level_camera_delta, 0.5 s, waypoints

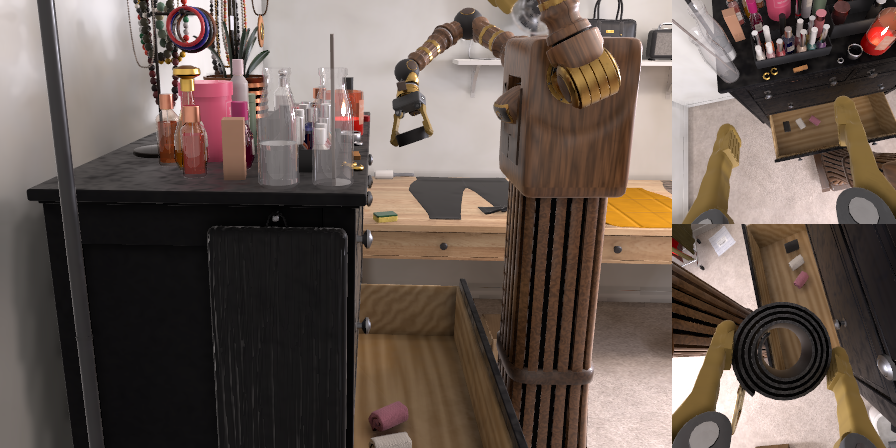R 211 272 1825, 3 80 -59, -81 36 45, 95. L 272 -55 1145, -67 73 14, 6 -13 99, 100. Camera 926, 0 28 96, 100 0 0

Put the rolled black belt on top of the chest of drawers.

R462374556511523502468 L500500500500500500500
